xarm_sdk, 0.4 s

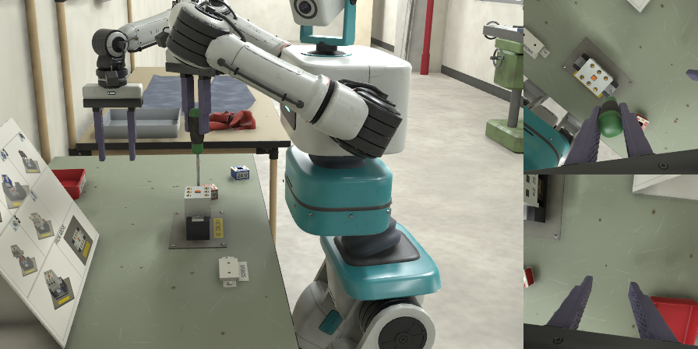R 514 -212 131, 0 0 -100, 100 -3 0, 58. L 326 -115 219, 0 0 -100, 77 -64 0, 29. Base. Camera 332 1204 538, -11 -94 -31, -99 11 1
right.set_servo_cartesian([513.8, -212.5, 131.0, 179.9, 0.0, 88.4])
right.set_gripper_position(385)
left.set_servo_cartesian([326.2, -115.2, 218.7, -179.8, 0.0, 50.0])
left.set_gripper_position(191)
base.move(0.0, 0.0, 0.0)

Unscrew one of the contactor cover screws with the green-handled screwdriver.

right.set_servo_cartesian([514.0, -212.4, 130.6, 179.9, 0.0, 88.5])
left.set_servo_cartesian([325.9, -115.6, 216.7, -180.0, 0.1, 98.9])
left.set_gripper_position(125)
base.move(0.1, 0.0, 0.0)
